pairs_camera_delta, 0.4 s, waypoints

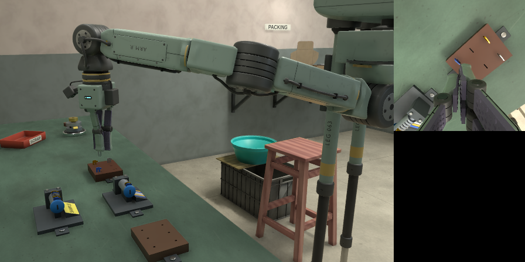R -232 32 854, 0 97 25, 25 -24 94, 0. Camera 1158, 0 -97 -25

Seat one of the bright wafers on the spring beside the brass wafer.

position x=+37 y=+10 z=-63 rotation rx=+0.2 ry=+52.3 rz=+13.5 grip=-1
